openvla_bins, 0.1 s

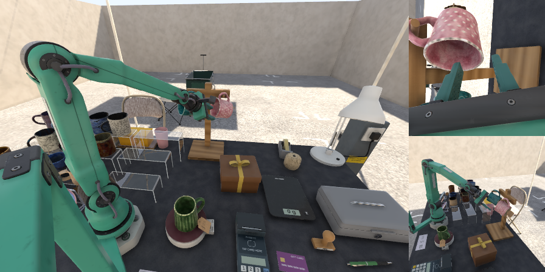R 32 -106 773, 54 16 82, 16 94 -29, 45. Camera 609, 0 -85 -52

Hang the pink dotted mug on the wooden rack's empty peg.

122 124 118 128 128 128 105
